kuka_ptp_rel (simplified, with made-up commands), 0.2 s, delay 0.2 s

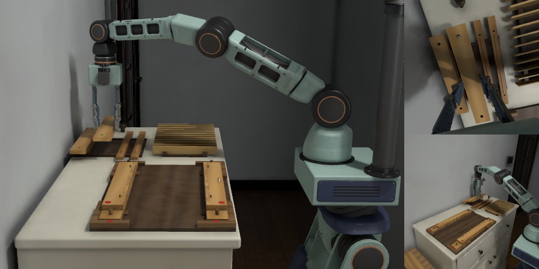R joints 9 56 -24 41 20 85 64, 665 -203 73, 1 0 -100, -100 -2 -1, 44. Torso joints 409. Base. Camera 397 1505 480, -1 -97 -25, -100 1 1

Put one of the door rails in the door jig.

PTP_REL {A1 -4.29, A2 -5.23, A3 1.12, A4 9.12, A5 -1.49, A6 -3.74, A7 -3.91}
GRIP(31.7)
